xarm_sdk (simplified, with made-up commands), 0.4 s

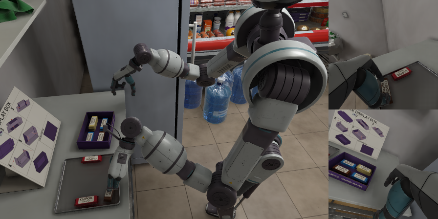R 670 -175 140, -2 10 -99, 100 8 -1, 56, tips 22 6 153, 21 110 155, 9 54 93. L 590 337 63, 35 8 -93, 21 -98 0, 23, tips 21 -28 153, 22 -88 154, 9 -55 92. Base. Camera 276 881 948, 12 -75 -65, -99 -15 -1
right.set_servo_cartesian([670.2, -175.1, 139.6, -179.3, -5.9, 94.6])
right.set_gripper_position(400)
right.move_thumb(21.6, 5.9, 153.3)
right.move_index(21.4, 110.4, 154.7)
right.move_middle(8.6, 54.2, 93.3)
left.set_servo_cartesian([590.2, 337.2, 62.7, -179.7, -21.3, 11.9])
left.set_gripper_position(166)
left.move_thumb(21.3, -27.9, 153.2)
left.move_index(22.3, -88.5, 154.3)
left.move_middle(9.0, -54.5, 92.4)
base.move(0.0, 0.0, 0.0)

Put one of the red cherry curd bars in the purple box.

right.set_servo_cartesian([670.4, -174.7, 139.6, -179.3, -5.9, 94.7])
right.set_gripper_position(398)
right.move_thumb(21.6, 5.9, 153.4)
right.move_index(21.4, 111.1, 154.9)
right.move_middle(8.1, 54.3, 93.2)
left.set_servo_cartesian([641.0, 372.8, 65.5, -179.9, -13.1, 16.8])
left.set_gripper_position(133)
left.move_thumb(21.3, -30.7, 153.2)
left.move_index(22.3, -86.0, 154.3)
left.move_middle(8.0, -54.5, 92.8)
base.move(-0.1, 0.1, 0.0)
